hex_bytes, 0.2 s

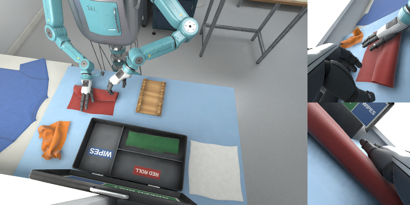R -363 867 451, 0 88 -47, -1 -47 -88, 30, tips 57 103 75, 27 144 96, 4 153 102. L -175 736 469, -11 99 -8, 80 14 59, 60, tips 15 -9 124, 22 -84 126, 4 -84 125. Base. Camera 1683, 3 89 46, 100 -3 0

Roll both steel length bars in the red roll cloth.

7E8878840800800800AEB80080080080080080080080080080080080080080080060C800800800800800800800800800800800800
